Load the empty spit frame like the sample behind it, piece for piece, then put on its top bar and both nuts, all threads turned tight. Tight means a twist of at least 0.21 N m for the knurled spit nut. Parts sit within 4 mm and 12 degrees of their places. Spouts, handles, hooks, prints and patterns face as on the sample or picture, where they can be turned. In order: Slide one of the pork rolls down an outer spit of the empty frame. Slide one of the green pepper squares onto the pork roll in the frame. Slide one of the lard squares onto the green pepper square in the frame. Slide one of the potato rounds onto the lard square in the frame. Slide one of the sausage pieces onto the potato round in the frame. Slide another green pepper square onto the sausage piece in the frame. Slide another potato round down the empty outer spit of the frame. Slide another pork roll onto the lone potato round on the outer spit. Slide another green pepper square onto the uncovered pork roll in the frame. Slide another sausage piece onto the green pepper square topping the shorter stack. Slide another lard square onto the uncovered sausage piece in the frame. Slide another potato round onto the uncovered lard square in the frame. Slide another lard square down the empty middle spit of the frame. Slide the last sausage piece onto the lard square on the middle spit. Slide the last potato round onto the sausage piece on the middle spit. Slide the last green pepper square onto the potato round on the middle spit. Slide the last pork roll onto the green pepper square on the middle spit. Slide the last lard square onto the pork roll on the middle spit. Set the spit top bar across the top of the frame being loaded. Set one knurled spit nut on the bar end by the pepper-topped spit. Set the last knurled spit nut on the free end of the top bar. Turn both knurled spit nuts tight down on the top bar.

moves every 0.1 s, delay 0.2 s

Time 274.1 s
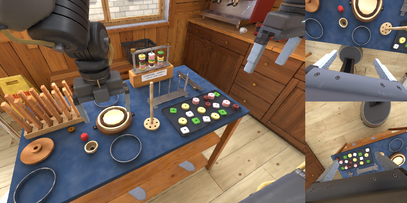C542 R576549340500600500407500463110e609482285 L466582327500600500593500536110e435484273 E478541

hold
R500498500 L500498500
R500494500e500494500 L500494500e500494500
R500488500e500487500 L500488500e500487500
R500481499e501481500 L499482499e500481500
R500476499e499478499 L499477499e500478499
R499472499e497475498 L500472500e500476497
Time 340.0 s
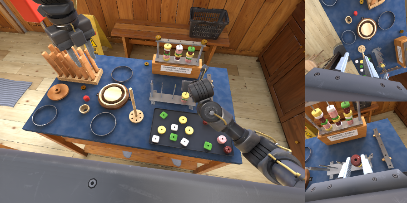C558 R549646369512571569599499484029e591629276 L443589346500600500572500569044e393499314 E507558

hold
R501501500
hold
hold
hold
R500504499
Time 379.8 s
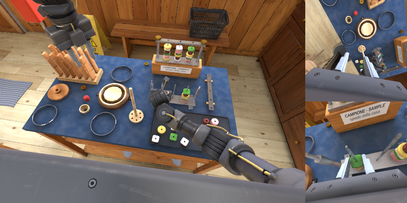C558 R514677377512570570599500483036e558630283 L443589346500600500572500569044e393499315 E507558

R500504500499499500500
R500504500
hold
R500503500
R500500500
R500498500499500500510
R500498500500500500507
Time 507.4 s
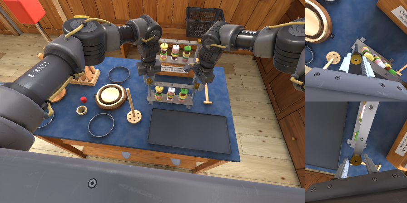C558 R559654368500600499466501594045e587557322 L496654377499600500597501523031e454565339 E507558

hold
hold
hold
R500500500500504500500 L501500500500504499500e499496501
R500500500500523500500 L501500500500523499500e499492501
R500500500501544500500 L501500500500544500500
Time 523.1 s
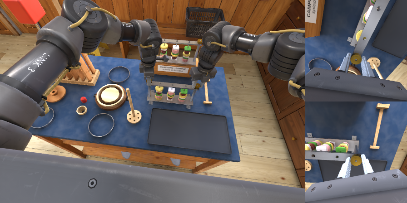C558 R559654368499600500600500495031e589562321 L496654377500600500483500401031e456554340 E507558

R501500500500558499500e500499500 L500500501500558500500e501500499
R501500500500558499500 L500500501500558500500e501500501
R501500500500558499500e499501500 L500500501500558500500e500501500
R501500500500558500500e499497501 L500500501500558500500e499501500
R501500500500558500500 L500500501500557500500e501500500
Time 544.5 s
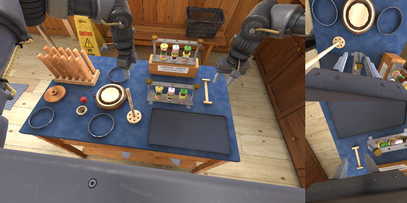C558 R580633358500600500401500513050e612541311 L472634373500600500524500597050e428536341 E507558

done
